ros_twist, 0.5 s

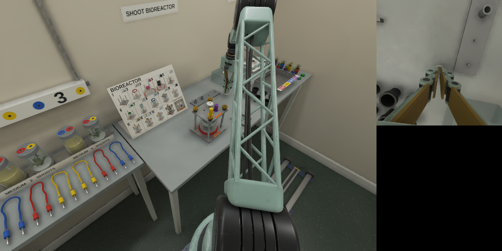R 662 -783 53, 0 -1 -100, 100 8 0, 5. Base. Camera 42 154 738, 53 -48 -69, -67 -74 0

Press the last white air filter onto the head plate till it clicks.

twist: {linear: {x: -0.043, y: 0.121, z: 0.142}, angular: {x: 0.02, y: 0.00, z: 0.02}}
gripper: {position: 0.000}
cmd_vel: {linear: {x: 0.000, y: 0.000}, angular: {z: 0.000}}
